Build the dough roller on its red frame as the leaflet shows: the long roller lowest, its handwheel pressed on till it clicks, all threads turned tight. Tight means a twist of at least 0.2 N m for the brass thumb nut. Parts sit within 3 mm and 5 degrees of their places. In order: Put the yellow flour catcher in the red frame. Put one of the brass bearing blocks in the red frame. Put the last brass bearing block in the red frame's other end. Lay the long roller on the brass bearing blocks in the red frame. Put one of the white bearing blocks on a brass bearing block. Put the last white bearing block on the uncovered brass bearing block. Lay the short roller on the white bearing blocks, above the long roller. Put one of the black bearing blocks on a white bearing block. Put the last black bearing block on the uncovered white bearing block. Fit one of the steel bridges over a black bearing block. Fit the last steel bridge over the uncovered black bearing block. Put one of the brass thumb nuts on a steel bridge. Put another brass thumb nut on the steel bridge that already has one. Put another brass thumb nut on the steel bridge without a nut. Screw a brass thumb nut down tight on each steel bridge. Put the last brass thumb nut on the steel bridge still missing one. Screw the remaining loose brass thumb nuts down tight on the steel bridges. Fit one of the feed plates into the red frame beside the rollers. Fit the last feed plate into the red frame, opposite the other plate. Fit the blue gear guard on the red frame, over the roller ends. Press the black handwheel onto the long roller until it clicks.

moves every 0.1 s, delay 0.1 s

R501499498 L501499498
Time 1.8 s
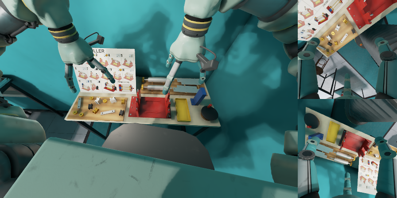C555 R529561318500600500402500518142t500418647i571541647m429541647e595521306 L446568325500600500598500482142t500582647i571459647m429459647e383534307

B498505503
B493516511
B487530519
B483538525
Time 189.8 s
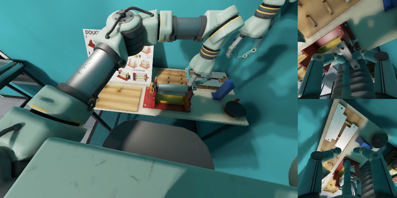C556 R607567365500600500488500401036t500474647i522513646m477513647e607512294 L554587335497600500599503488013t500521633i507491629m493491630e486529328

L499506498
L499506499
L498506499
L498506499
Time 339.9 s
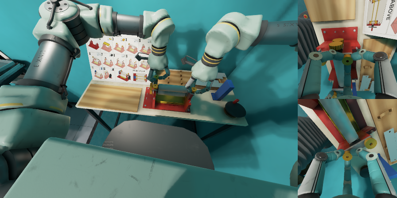C556 R556588327500600500597500524019t500483646i515508646m485510647e614517290 L512592348500600500476500597020t500518631i515491632m485491632e443526335

R499498498500581500500 L500498499500581500500
R499498498500581500500e501509503 L500498499500581500500
R499498498500582500500 L500499499500581500500
R499499498500582500500t500512494i483494491m515487490 L500498499500582500500
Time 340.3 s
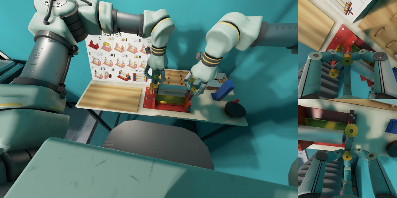C556 R556588327500600500581500441019t500483646i516508646m485509647e615520291 L512592348500600500558500581019t500518631i515491632m485491632e444522334

R499498498500582500500 L500498499500582500500
R498499498500581500500 L500498499500582500500
R498498499500581500500 L500499499500581500500
R498498499500581500500 L500499499500581500500
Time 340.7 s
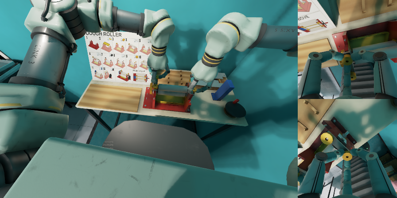C556 R556589327500600500506500400019t500483646i515508646m485509647e616523291 L512592348500600500600500507020t500518631i515491632m485491632e444520333

R498498499500581500500e500509503 L500499499500581500500
R498498499501581500500 L500498499500581500500
R498499499501581500500i483495491m515488491 L500499499499581500500
R498499499500581500500 L500499499499581500500t500495497m511504493
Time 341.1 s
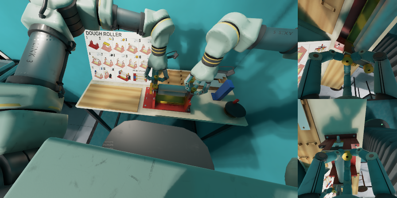C555 R556588327500600500428500431019t500482646i515508646m485509647e617526292 L512592348500600500570501429020t500518631i515491632m485491632e445518333

R498498499500581500500 L500499499499582500500
R499498500500581500500 L500499499500582500500
R499498500500575500500 L500499499500575500500
R499498500500563500500 L500498499500563500500
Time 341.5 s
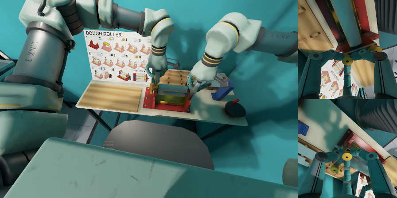C555 R556588327500600500401500510019t500482646i515508646m484508647e617530293 L512592348500600500490500400020t500518631i515491632m485491632e445517332

R499498500500546500500t500506497i492498496m508494496 L500498499500546500500t500497498i495503497m506502497
R499498500500529500500t500499500i500499500m501500500 L500498498500529500500t500499500i499500500m501500500
R499498499501509500500t500499500i501501500m499501500 L500499498500509500500t500501500i501499500m499499500
R499499499501489500500t500498500i502502500m497501500 L500499498500489500500t500502500i502499500m498499500
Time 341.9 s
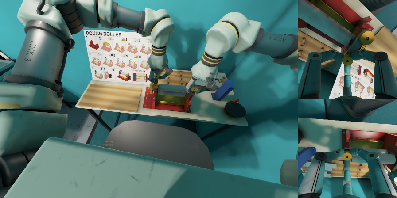C555 R556588327500600500418500557022t500480647i517508646m484509647e617534294 L512592348500600500444500417021t500519632i515490632m484491633e446516332

R500499499500466500500t500497500i502503500m497501500 L500499499500466500500t500503499i503499499m498498499
R500499499500446500500 L499499499500446500500i502499500
R500499499500431500500i501501500 L499499499500431500500
R499499498500423500500m499501500 L499499499500423500500t500500501i502499501
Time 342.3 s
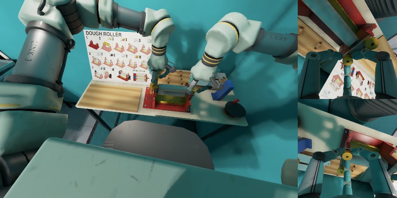C555 R556588327500600500403500525028t500477647i519510646m481510647e617533293 L512592348500600500476500403027t500522631i518489632m481489632e446516332

R499499498500420500500i501501500m499501499 L499499498500420500500t500501501
R499498499500419500500 L499499499500418500500m499500501
R499498499500418500500 L499499499500418500500
R499498499500418500500 L499499499501418500500t500500501
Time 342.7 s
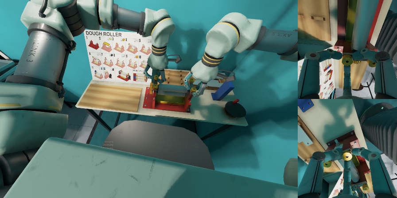C555 R556588327500600500417500444030t500477647i519511646m480511646e617528293 L512592348500600500557500418029t500523632i519488632m481489632e445517332

R499499499500418500500 L499499499501419500500
R499499499501419500500 L499499499501419500500
R499499499501419500500 L499499499500419500500
R499498499501419500500 L499498499500418500500
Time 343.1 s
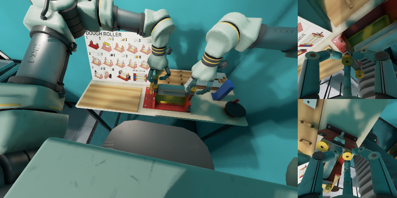C555 R556588327500600500491500400030t500477647i520511646m480511646e616525292 L512592348500600500600500491029t500523633i519488632m480489633e445519333

R499498499500418500500 L499498499500418500500
R499498499500418499500 L499499499500418500500
R499499499500418500500 L500499498501419500500
R500499499500419500500 L500499498501419500500
